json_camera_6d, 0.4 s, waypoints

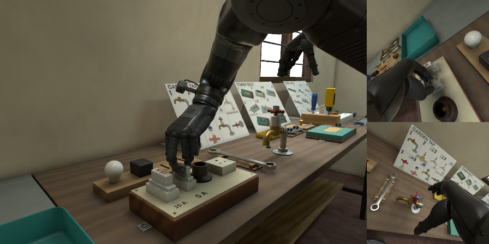R 356 -156 744, 1 99 17, -51 -14 85, 96, tips 15 -12 123, 21 106 124, 4 106 125, -13 107 122, -28 104 102. L -2 97 516, 0 99 17, 68 -12 72, 8, tips 15 -34 124, 23 -57 126, 6 -58 125, -10 -43 56, -22 -41 51. Camera 276, -1 -99 -17
{"right": {"position": [0.356, -0.156, 0.744], "rotation": [-0.858, 0.100, -0.504, -0.513, -0.138, 0.847], "gripper": 0.096, "thumb": [0.015, -0.012, 0.123], "index": [0.021, 0.106, 0.124], "middle": [0.004, 0.106, 0.125], "ring": [-0.013, 0.107, 0.122], "little": [-0.028, 0.104, 0.102]}, "left": {"position": [-0.002, 0.097, 0.516], "rotation": [-0.729, -0.119, 0.675, 0.685, -0.121, 0.719], "gripper": 0.008, "thumb": [0.015, -0.034, 0.124], "index": [0.023, -0.057, 0.126], "middle": [0.006, -0.058, 0.125], "ring": [-0.010, -0.043, 0.056], "little": [-0.022, -0.041, 0.051]}}

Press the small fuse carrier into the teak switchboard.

{"right": {"position": [0.357, -0.157, 0.744], "rotation": [-0.858, 0.098, -0.504, -0.513, -0.140, 0.847], "gripper": 0.096, "thumb": [0.015, -0.012, 0.123], "index": [0.021, 0.106, 0.124], "middle": [0.004, 0.106, 0.125], "ring": [-0.013, 0.107, 0.122], "little": [-0.028, 0.104, 0.102]}, "left": {"position": [-0.002, 0.097, 0.515], "rotation": [-0.729, -0.120, 0.674, 0.685, -0.120, 0.719], "gripper": 0.009, "thumb": [0.015, -0.033, 0.124], "index": [0.023, -0.058, 0.126], "middle": [0.006, -0.059, 0.125], "ring": [-0.011, -0.042, 0.056], "little": [-0.021, -0.041, 0.051]}}
